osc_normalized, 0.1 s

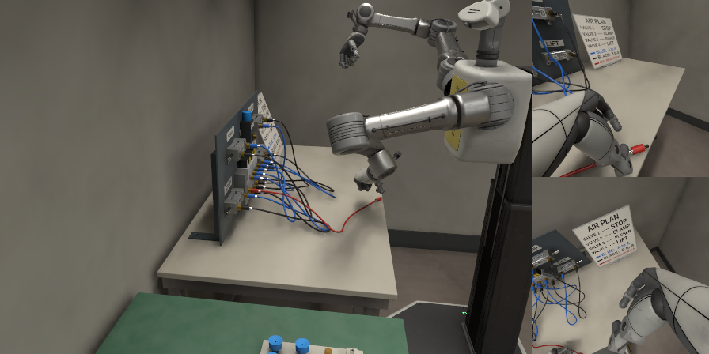R 464 -498 464, -13 74 -66, 60 -47 -64, 12, tips 16 31 122, 18 71 124, 7 47 80, -11 43 71. L 349 -107 59, -33 -44 -83, -80 60 0, 13, tips 16 -30 123, 18 -71 124, 7 -47 81, -11 -44 71. Base. Camera 471 1555 759, 16 -91 -37, -99 -17 0

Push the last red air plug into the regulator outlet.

[0.001, 0.003, 0.001, 0.000, 0.000, 0.000, 0.77, 0.000, 0.000, 0.000, 0.000, 0.000, 0.000, 0.000, 0.000, 0.000, 0.000, 0.000, 0.000, -0.002, 0.000, -0.004, 0.000, 0.000, 0.000, 0.75, 0.000, 0.000, 0.000, 0.000, 0.000, 0.000, 0.000, 0.000, 0.000, 0.000, 0.000, 0.000, 0.000, 0.000, 0.000]
